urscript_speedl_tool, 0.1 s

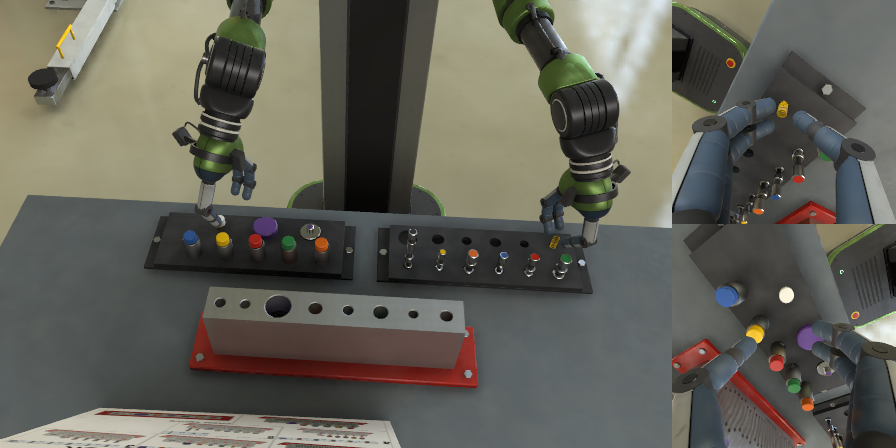R -177 756 669, 0 100 0, 47 0 88, 55, tips 0 -36 146, 12 35 147, -12 35 147. L 381 806 649, -3 100 8, 42 9 -90, 17, tips 0 17 146, 12 -16 147, -12 -16 147. Base. Camera 861, 0 77 64, 100 0 0

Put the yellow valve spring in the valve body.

speedl(in_tool([0.000, 0.000, 0.000, 0.00, 0.00, 0.00]), a=5) # right
rq_move(144) # right
set_thumb([0.000, 0.000, 0.000]) # right
set_index([0.000, 0.000, 0.000]) # right
set_middle([0.000, 0.000, 0.000]) # right
speedl(in_tool([0.002, 0.004, 0.056, 0.00, 0.00, 0.00]), a=5) # left
rq_move(230) # left
set_thumb([0.000, -0.039, -0.003]) # left
set_index([0.000, 0.038, 0.003]) # left
set_middle([0.000, 0.027, 0.000]) # left
set_base([0.000, 0.000, 0.00])
